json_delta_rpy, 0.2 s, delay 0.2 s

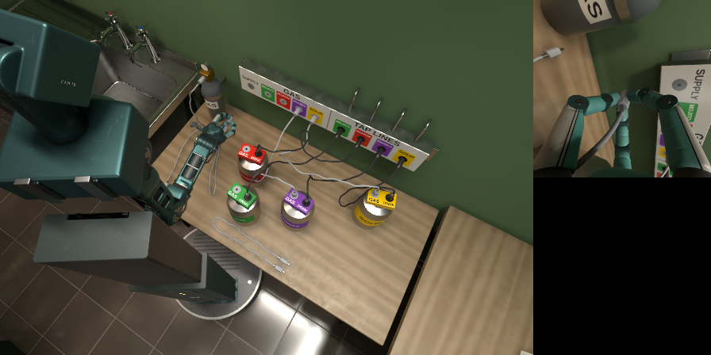R 487 -163 198, 79 -47 -39, -5 -68 73, 12, tips 0 -13 150, 15 9 151, -11 6 150. Base. Camera -261 -323 1293, 41 1 -91, -3 -100 -2

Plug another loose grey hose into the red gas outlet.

{"arm": {"position": {"x": 1.7, "y": -28.7, "z": 34.5}, "rotation": {"roll": -7.4, "pitch": 0.3, "yaw": -0.4}, "grip": 0.29, "thumb": {"thumb_x": 0.0, "thumb_y": -1.2, "thumb_z": 1.7}, "index": {"index_x": 0.9, "index_y": 0.5, "index_z": 2.4}, "middle": {"middle_x": -1.3, "middle_y": 0.4, "middle_z": 2.3}}}
